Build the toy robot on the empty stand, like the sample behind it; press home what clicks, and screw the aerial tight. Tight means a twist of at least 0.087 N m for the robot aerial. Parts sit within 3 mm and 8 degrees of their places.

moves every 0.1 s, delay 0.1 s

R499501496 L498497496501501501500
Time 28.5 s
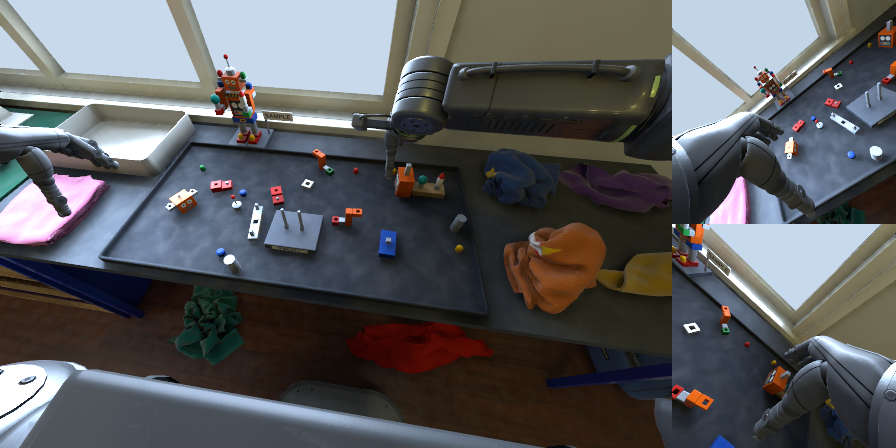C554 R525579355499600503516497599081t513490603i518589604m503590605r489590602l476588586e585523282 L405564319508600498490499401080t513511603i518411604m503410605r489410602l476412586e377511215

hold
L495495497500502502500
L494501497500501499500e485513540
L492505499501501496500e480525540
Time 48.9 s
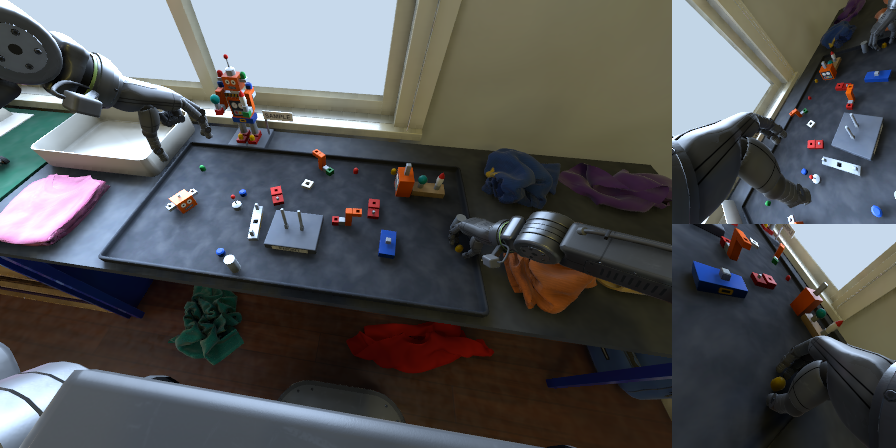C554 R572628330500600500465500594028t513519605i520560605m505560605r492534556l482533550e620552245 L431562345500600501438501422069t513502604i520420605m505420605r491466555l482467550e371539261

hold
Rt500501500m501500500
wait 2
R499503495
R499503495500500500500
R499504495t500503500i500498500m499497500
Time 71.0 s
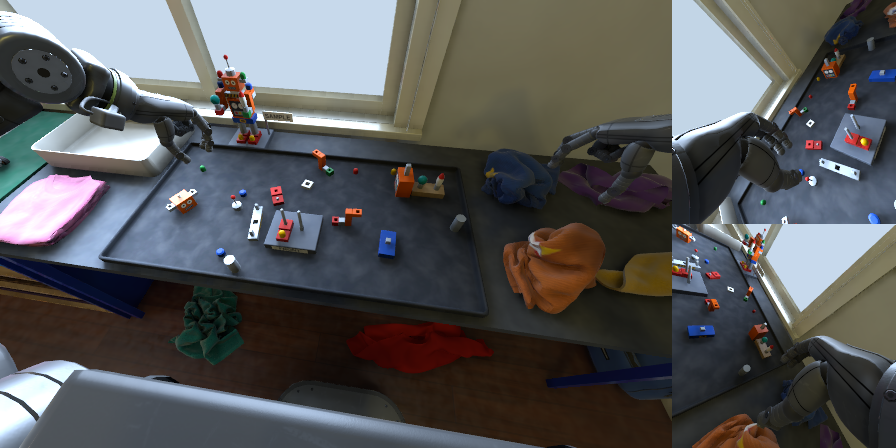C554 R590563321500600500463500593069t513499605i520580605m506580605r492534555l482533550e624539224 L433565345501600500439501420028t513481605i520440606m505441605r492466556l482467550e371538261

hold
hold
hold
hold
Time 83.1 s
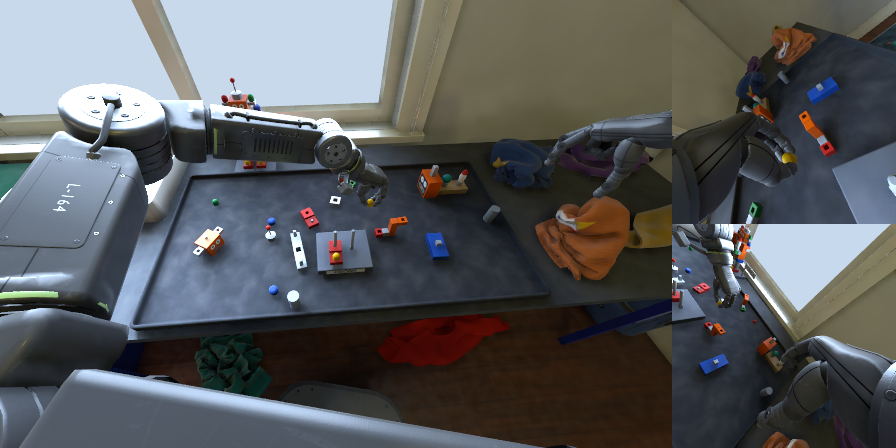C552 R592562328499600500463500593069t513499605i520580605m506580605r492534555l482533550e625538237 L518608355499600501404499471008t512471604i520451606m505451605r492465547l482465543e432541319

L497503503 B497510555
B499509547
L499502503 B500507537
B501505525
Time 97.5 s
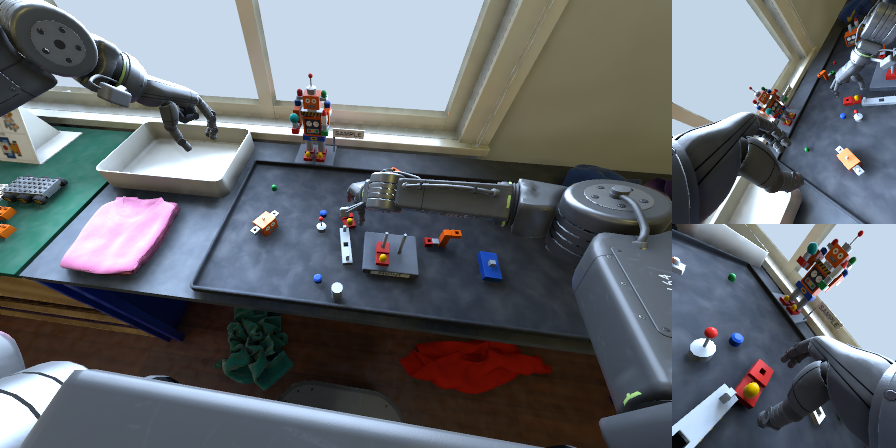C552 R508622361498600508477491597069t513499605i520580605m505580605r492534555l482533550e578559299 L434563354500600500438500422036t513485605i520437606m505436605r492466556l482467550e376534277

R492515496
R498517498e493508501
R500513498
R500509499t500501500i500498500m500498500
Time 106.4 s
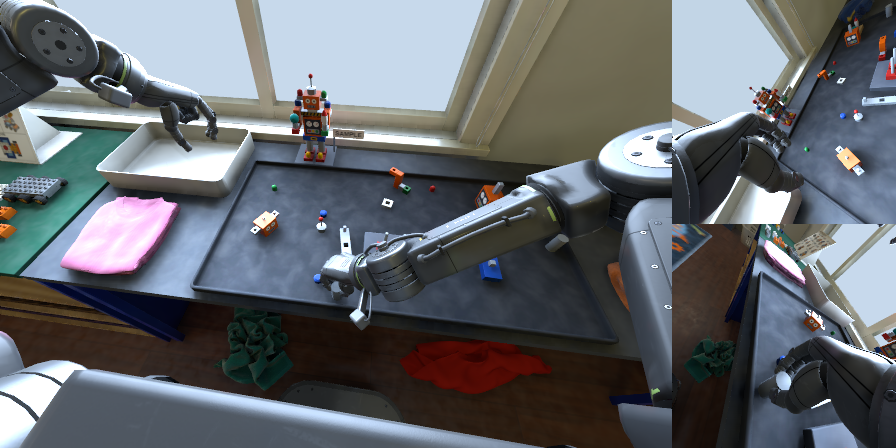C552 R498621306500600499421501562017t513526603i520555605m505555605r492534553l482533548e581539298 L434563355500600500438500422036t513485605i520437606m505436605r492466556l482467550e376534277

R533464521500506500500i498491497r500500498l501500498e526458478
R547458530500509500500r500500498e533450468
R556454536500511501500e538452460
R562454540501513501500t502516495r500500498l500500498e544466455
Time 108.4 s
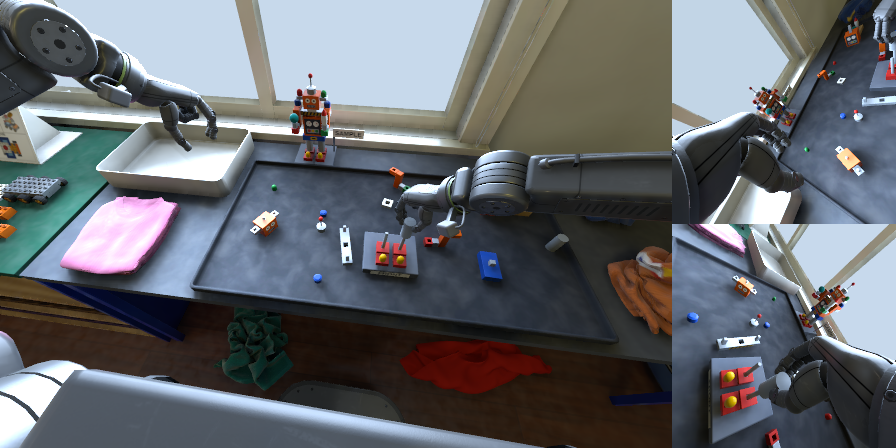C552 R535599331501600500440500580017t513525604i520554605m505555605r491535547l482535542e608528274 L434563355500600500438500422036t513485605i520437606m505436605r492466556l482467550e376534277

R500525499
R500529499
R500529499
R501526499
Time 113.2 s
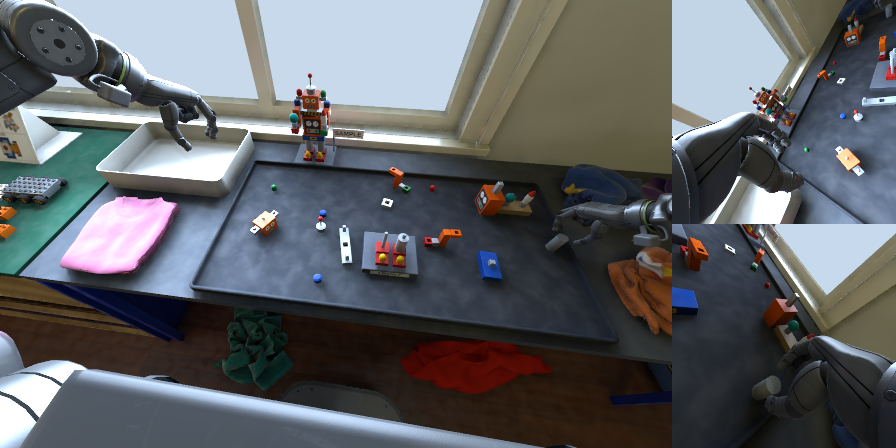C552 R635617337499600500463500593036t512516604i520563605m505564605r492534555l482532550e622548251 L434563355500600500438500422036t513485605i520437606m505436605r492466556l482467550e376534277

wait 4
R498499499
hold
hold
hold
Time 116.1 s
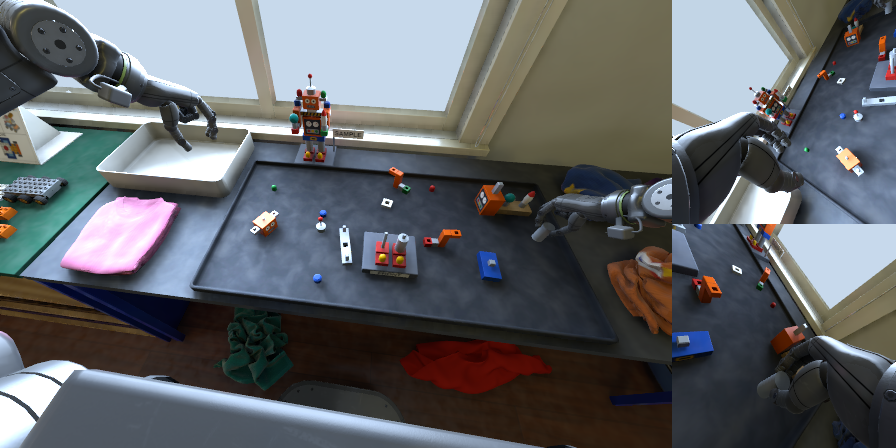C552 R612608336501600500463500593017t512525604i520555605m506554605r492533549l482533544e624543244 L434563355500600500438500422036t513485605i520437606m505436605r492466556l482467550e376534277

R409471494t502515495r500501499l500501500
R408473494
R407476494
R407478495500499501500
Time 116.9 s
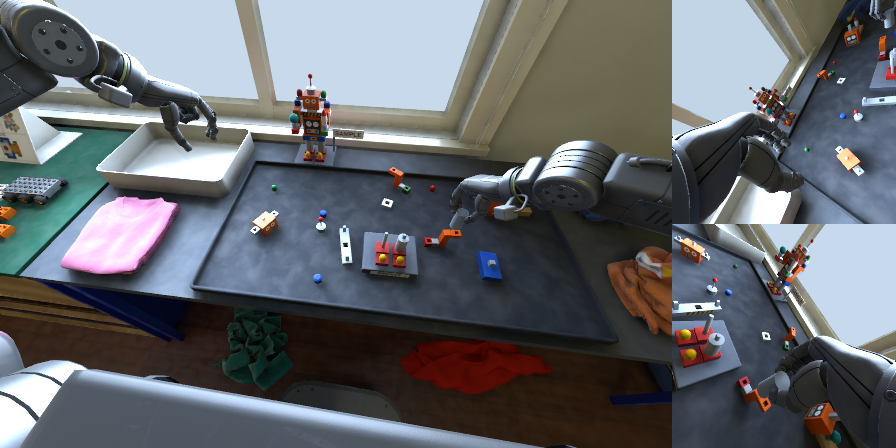C552 R552593334501600500462500593017t513525604i520555605m506554605r492534548l482533544e617534262 L434563355500600500438500422036t513485605i520437606m505436605r492466556l482467550e376534277

R413494494e458483559
R423501494
R442508495
R461512496
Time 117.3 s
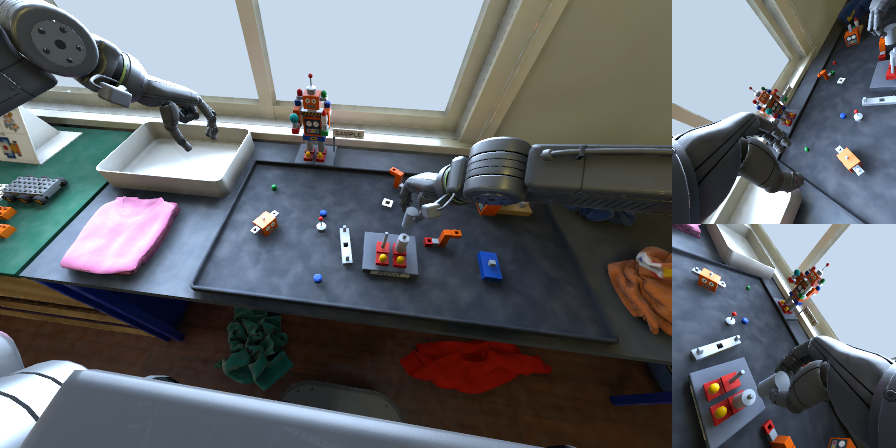C552 R531593333501600500462501593017t513525604i520555605m506554605r492534548l482533544e605530279 L434563355500600500438500422036t513485605i520437606m505436605r492466556l482467550e376534277

R479511497
R490508498
hold
R499502499
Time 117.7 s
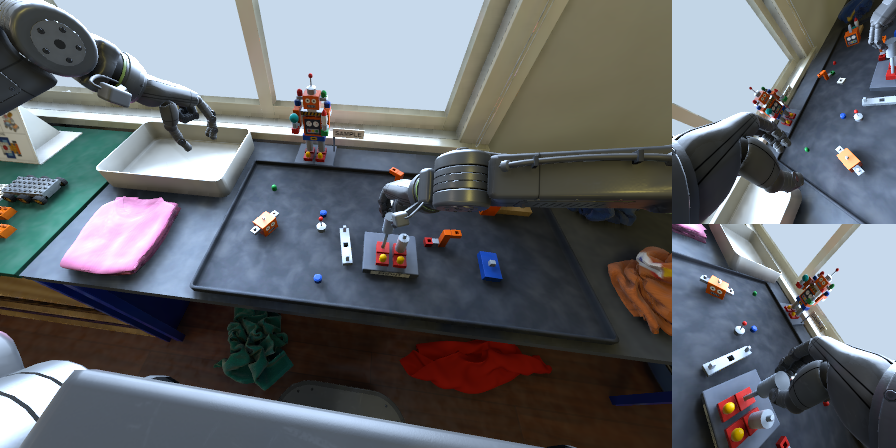C552 R525596333500600500462500593017t513525604i520555605m506554605r492534548l482533544e602531283 L434563355500600500438500422036t513485605i520437606m505436605r492466556l482467550e376534277

hold
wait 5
R502500499
hold
hold
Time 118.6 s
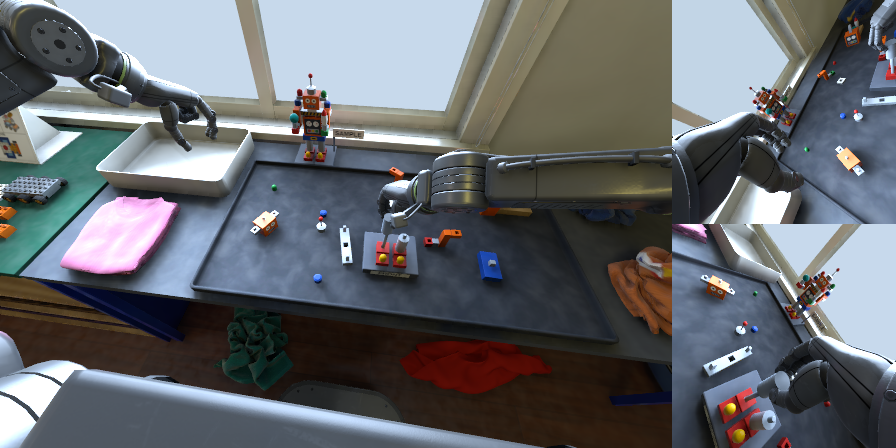C552 R525596333500600500462500593017t513525604i520555605m506554605r492534548l482533544e602532283 L434563355500600500438500422036t513485605i520437606m505436605r492466556l482467550e376534277

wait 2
R501501498
R502502497501501501500
R502506497
R501510498
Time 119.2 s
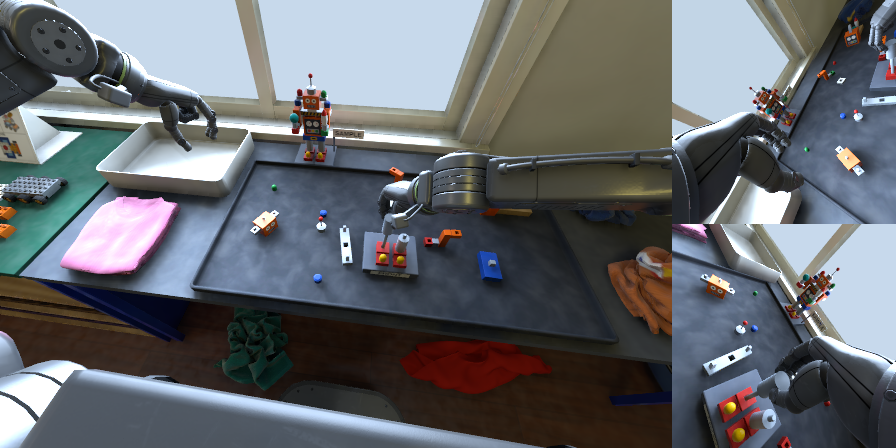C552 R525597332500600500463500593017t513525604i520555605m506554605r492534548l482533544e602532283 L434563355500600500438500422036t513485605i520437606m505436605r492466556l482467550e376534277

R501514499501500500500
R500518499
R501524499e497513505
R501529499e496516506
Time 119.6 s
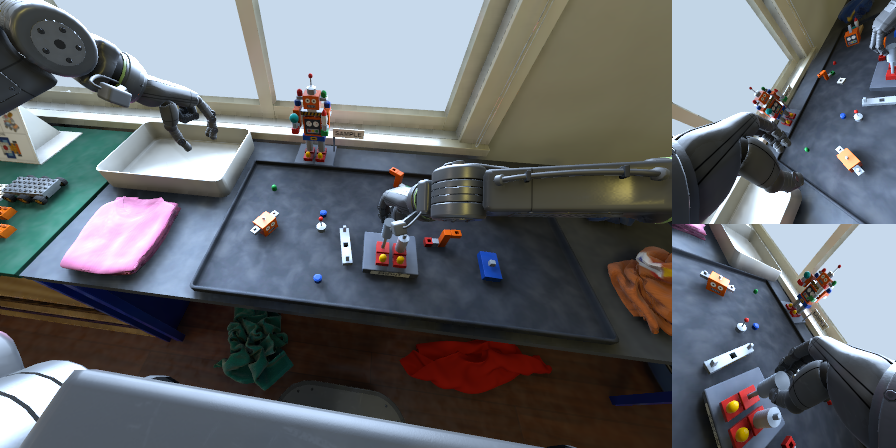C552 R525601332500600501463499593017t513525604i520555605m506554605r492534548l482533544e602536284 L434563355500600500438500422036t513485605i520437606m505436605r492466556l482467550e376534277

R501530498
R500526499
R500519499
R501512499
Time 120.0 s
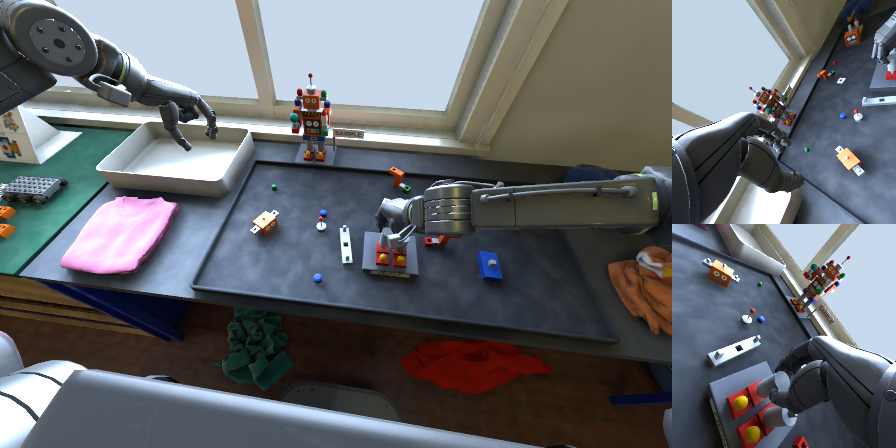C552 R525610332500600501463499593017t513525604i520555605m506554605r492534548l482533544e601540285 L434563355500600500438500422036t513485605i520437606m505436605r492466556l482467550e376534277

R501506499
hold
Rt500515495r500501499l500501499
hold
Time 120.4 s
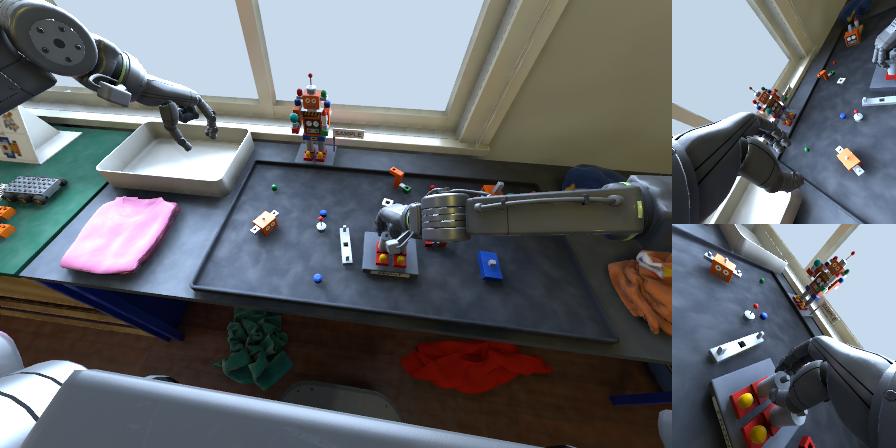C552 R526612332500600501463499593017t513525604i520555605m506554605r492534548l482534544e601542285 L434563355500600500438500422036t513485605i520437606m505436605r492466556l482467550e376534277

hold
Rt501508498i500496499m500497499
Rt501500500i500500501m500499500r500499501l500499501
Rt501499500i500501500m500501500
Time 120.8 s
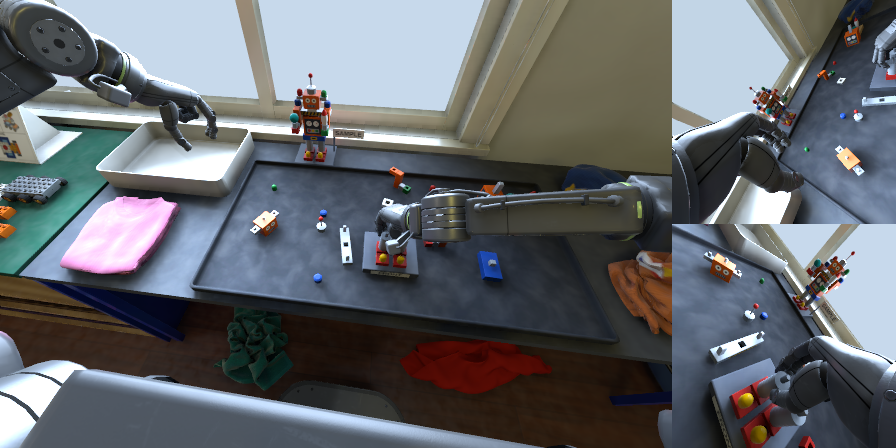C552 R526612332500600501463499593018t512525604i520555605m506555605r492535547l482534543e601542285 L434563355500600500438500422036t513485605i520437606m505436605r492466556l482467550e376534277

Rt500499500i499502500m500502500
Rt500498500m500502500
Rt500498500i500503500m500503500
Rt500494500i500505500m500505500r500500502l500500501
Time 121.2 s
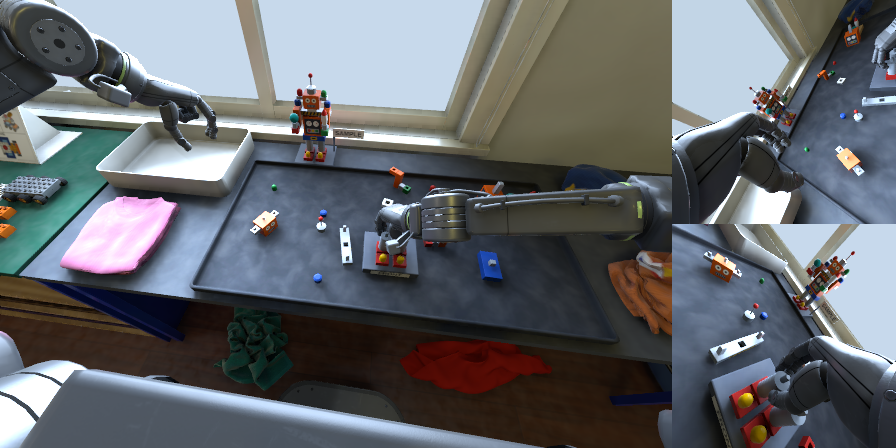C552 R526612332500600501463499593022t512523604i520558605m506557605r492534548l482533544e601542285 L434563355500600500438500422036t513485605i520437606m505436605r492466556l482467550e376534277

Ri500504500r500498502
Rr500500505l501499504
Rm500502500r500500503
R500495499
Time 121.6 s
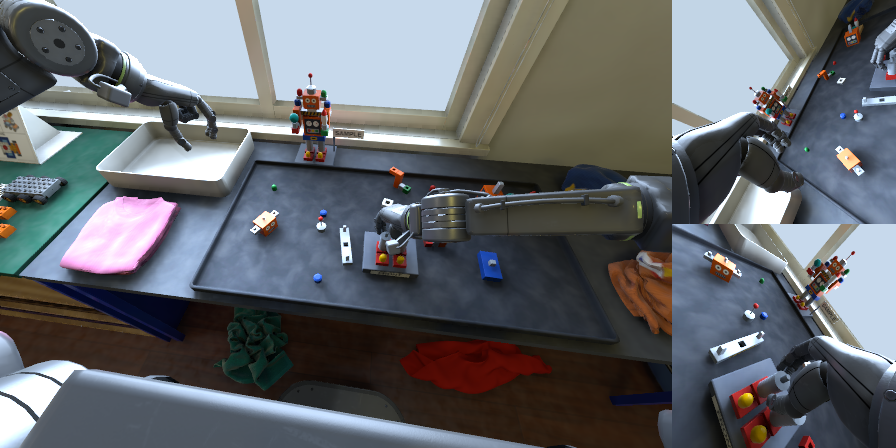C552 R526612332500600501463499593032t512517604i520562605m506561605r492533552l482533546e601542285 L434563355500600500438500422036t513485605i520437606m505436605r492466556l482467550e376534277

R500486499r500500502
R508475498500496500500t500494500i500505500m500505500l500500501
R523466496500490500500t500491500i500509500m500508500
R543468493500481500500r499500501l500500501e534473457
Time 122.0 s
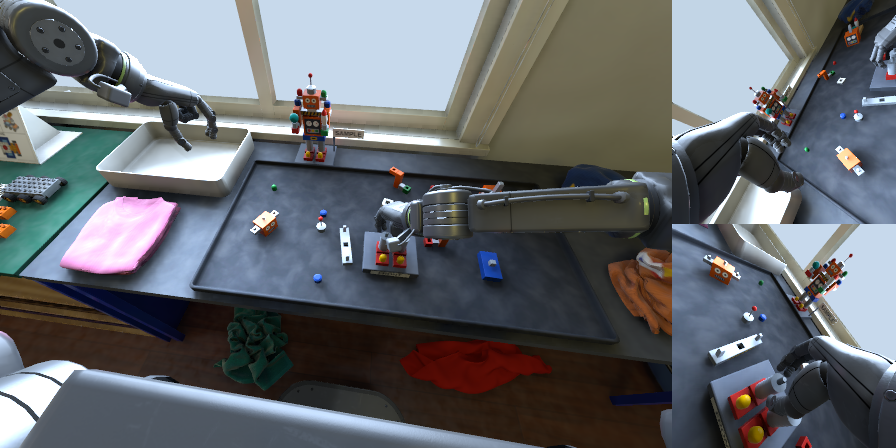C552 R526608332500600501461499592037t512515604i520564605m506565605r492533554l482532548e604538283 L434563355500600500438500422036t513485605i520437606m505436605r492466556l482467550e376534277

R561479490499472500500l500500501
R574493488499467500500r500500501l500500501
R579505489500464501500e537512441
R582514490501463501500e533532444
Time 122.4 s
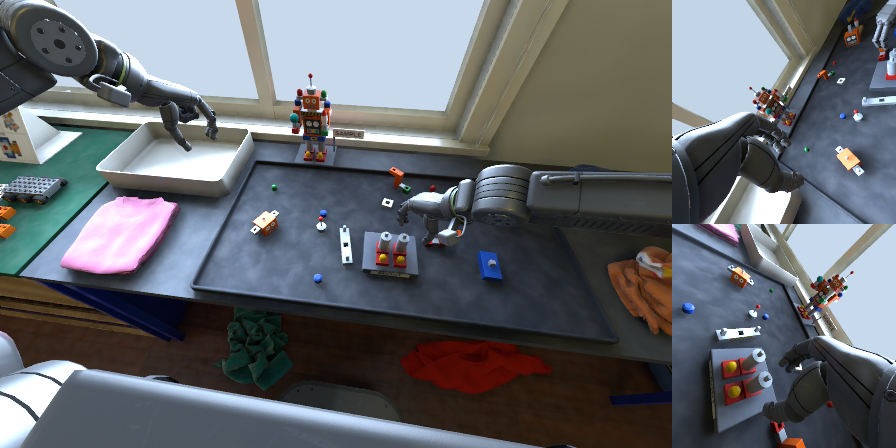C552 R544602329501600499437501578049t512508604i520571605m506570605r492533555l482532549e616534265 L434563355500600500438500422036t513485605i520437606m505436605r492466556l482467550e376534277

R584524489501462502500
R586532487501460501500
R581537487501462501500
R571538488501466501500
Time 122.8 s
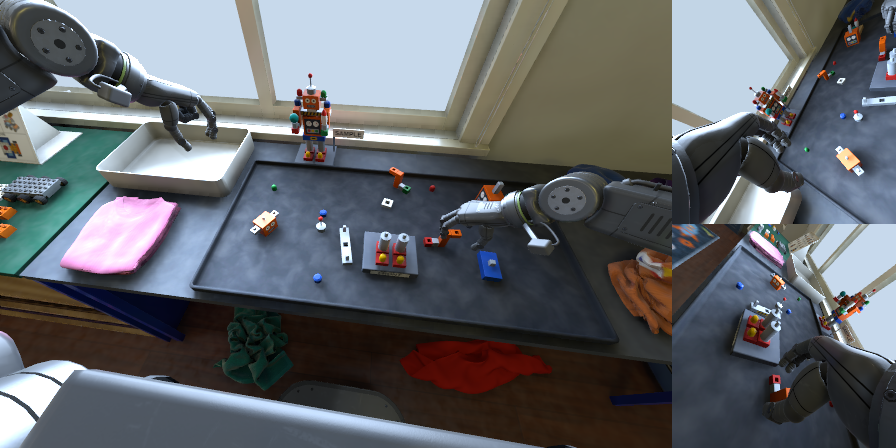C552 R570610326500600500412500547050t512508604i520571605m506570605r492533555l482532550e622545253 L434563355500600500438500422036t513485605i520437606m505436605r492466556l482467550e376534277

R553535491500474501500
R537531493500482500500
R521523496500489499500
R511515497
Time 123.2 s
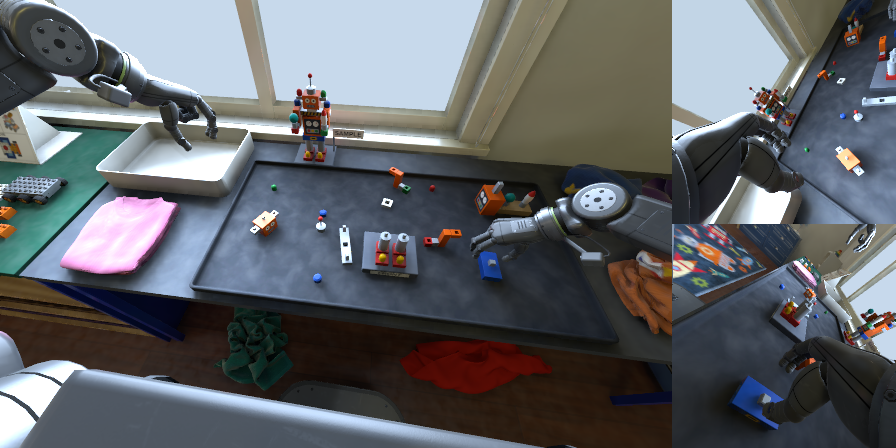C552 R586621323499600500402499522050t512508604i520571605m506570605r492533555l482532550e621550253 L434563355500600500438500422036t513485605i520437606m505436605r492466556l482467550e376534277

hold
R502503499
hold
hold
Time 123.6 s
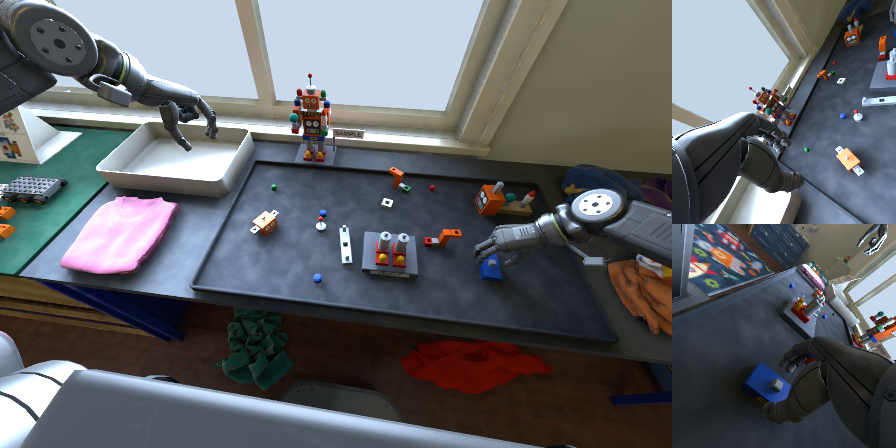C552 R588623323500600500402500518050t512508604i520571605m506570605r492533555l482532550e621551254 L434563355500600500438500422036t513485605i520437606m505436605r492466556l482467550e376534277

hold
R500499499
hold
hold
R499499499
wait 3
R500503500
R500508500500499500500
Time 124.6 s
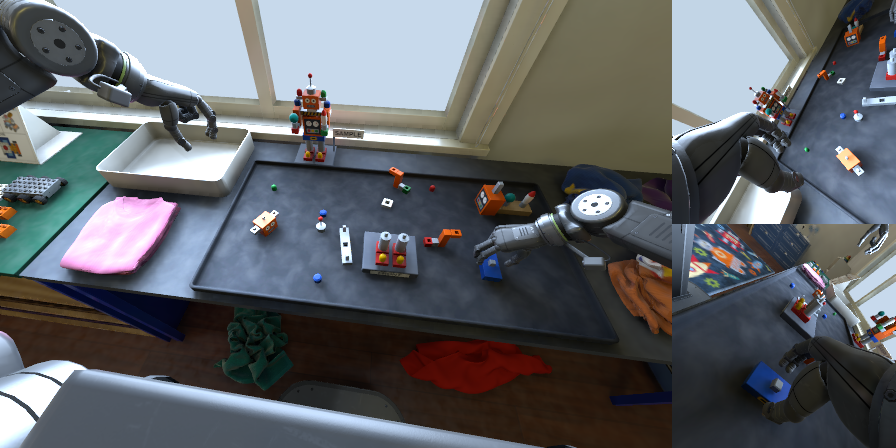C552 R588623323500600500402500518050t512508604i520571605m506570605r492533555l482532550e621551254 L434563355500600500438500422036t513485605i520437606m505436605r492466556l482467550e376534277

R500512500
R500513500t500504500i500497500m500497500e497502507
R500510500t500509500i500492500m500492500
R500506499t500512500i500488500m500488500
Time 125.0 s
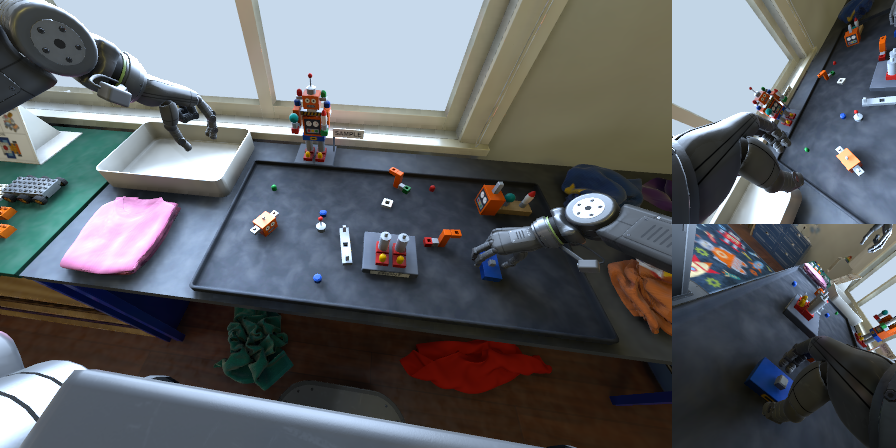C552 R588627323500600500402500518044t512511604i520568605m506567605r492533555l482532550e621552256 L434563355500600500438500422036t513485605i520437606m505436605r492466556l482467550e376534277

Rt500501500i500498500m500498500
Rt501505500i500499500m500499500r500500499
Rt501513498i500497499m499497499r500500498l500501498
R500498499t502519496i499492498m499492497r500500497l501500498
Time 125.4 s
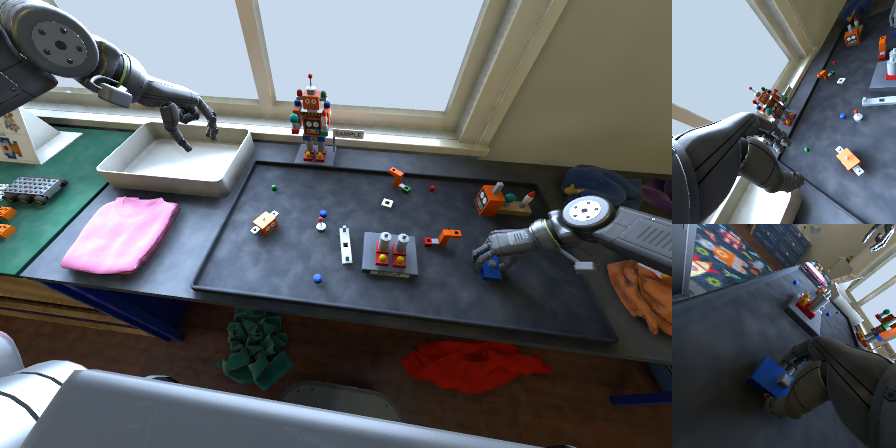C552 R588628323500600500402500518035t513516604i520564606m506564605r492533554l482533549e621552256 L434563355500600500438500422036t513485605i520437606m505436605r492466556l482467550e376534277

R498491499500501500500t501516496l501500498
R495481500500504500500t501517496i499490498m500490497r500500498l501500498
R483467502500513500500r500500498
R469456504500523500500r500500498l500500498
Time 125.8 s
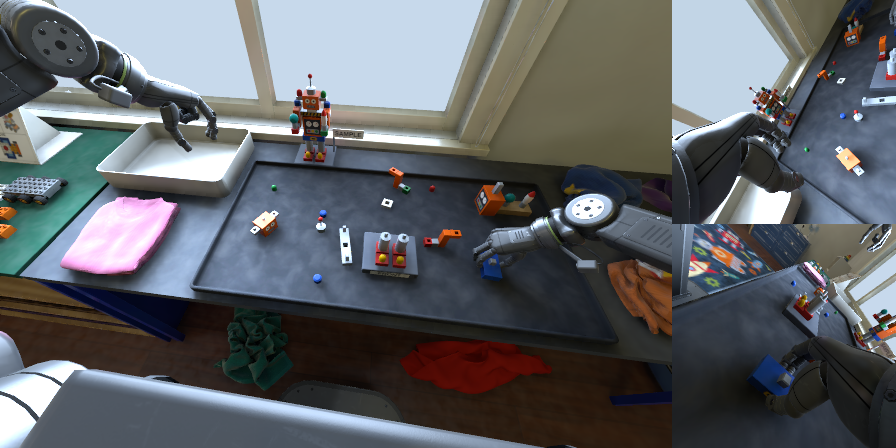C552 R587624323500600500402500522033t513517604i519563605m505563605r492533552l483533547e621551254 L434563355500600500438500422036t513485605i520437606m505436605r492466556l482467550e376534277

R453451506500535499500m500491498r500500498l500500498
R440451508500544500500e502475493
R434456508501549500500r500500498l500501498e498474504
R431462508501550502500
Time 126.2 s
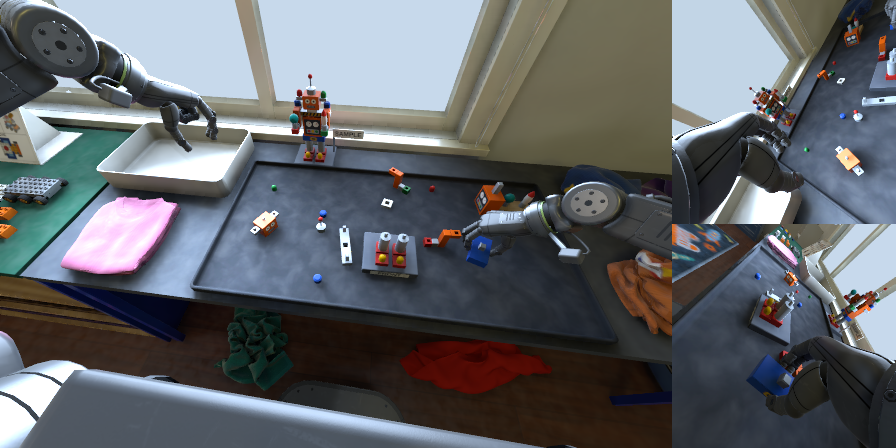C552 R572610326503600499419503559033t513517604i520563605m506563605r492533550l482533545e622544251 L434563355500600500438500422036t513485605i520437606m505436605r492466556l482467550e376534277

R431467508501549502500
R429472509501551502500t500517496r499501499l500501499
R427475510502554502500
R429482511504554502500
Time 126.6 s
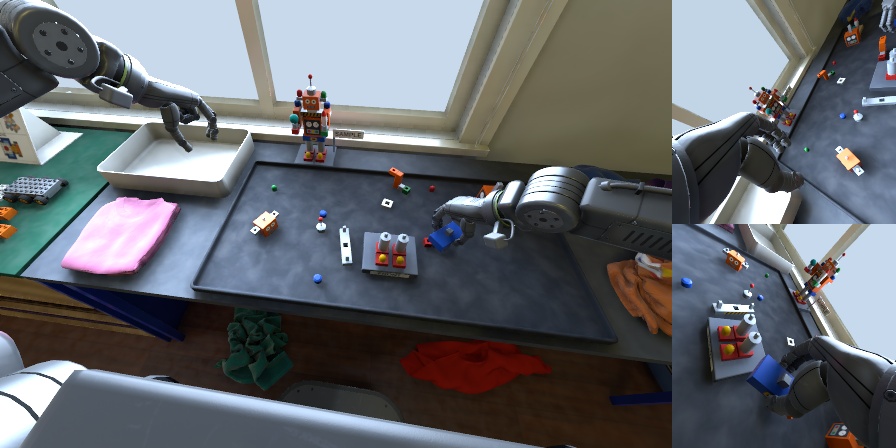C552 R550601328502600497459504591033t512517604i520563605m506563605r492534548l482534543e617538264 L434563355500600500438500422036t513485605i520437606m505436605r492466556l482467550e376534277

R434490511504550502500e441489576
R448500508504540502500r500501499e443488563
R463509505502528501500e451488547
R479511502502517501500e467489528
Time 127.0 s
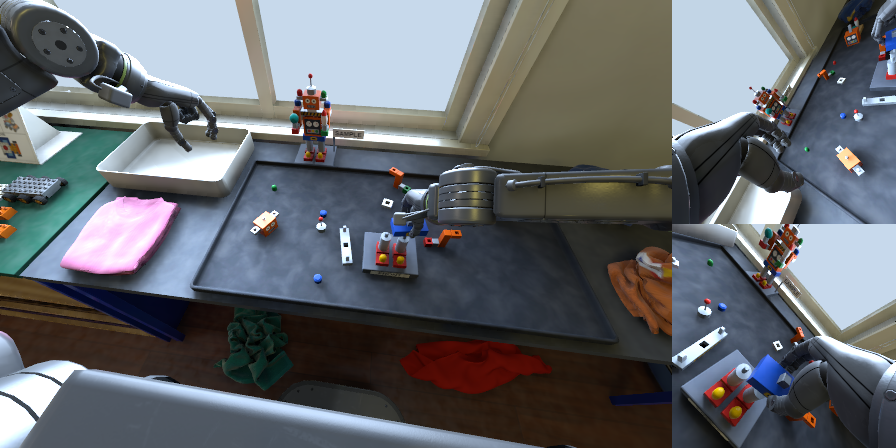C552 R533600331500600499505501600033t512517604i520563605m506563605r491535547l482535543e601534284 L434563355500600500438500422036t513485605i520437606m505436605r492466556l482467550e376534277

R490510501e478490516
Re489492507
R500503499500502500500
hold
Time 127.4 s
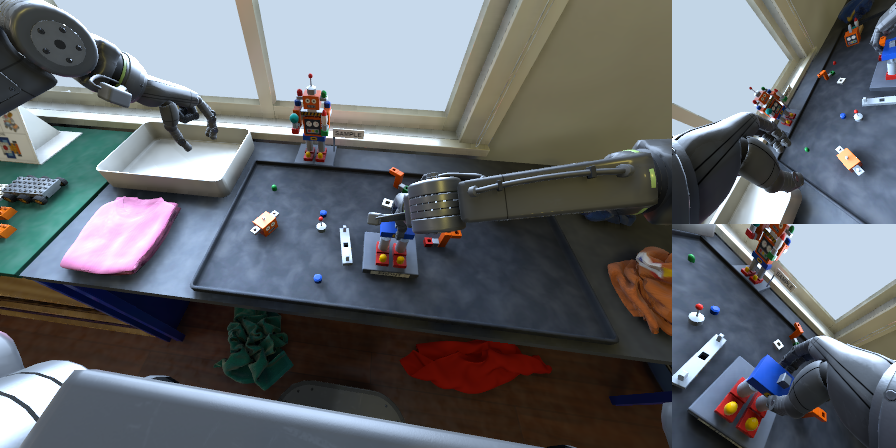C552 R530603332500600500512500599033t512517604i520563605m506563605r492535547l482535543e596531288 L434563355500600500438500422036t513485605i520437606m505436605r492466556l482467550e376534277

hold
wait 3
Rt502517496r500501500
hold
hold
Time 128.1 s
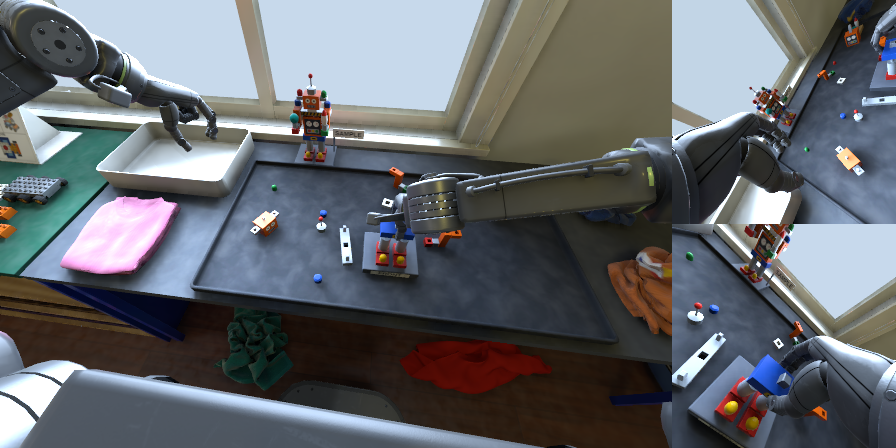C552 R530603332500600500513500599033t512517604i520563605m506563605r492536547l482535543e595531289 L434563355500600500438500422036t513485605i520437606m505436605r492466556l482467550e376534277

R501500499
R502501498
R502503498
R502505498
R501507498
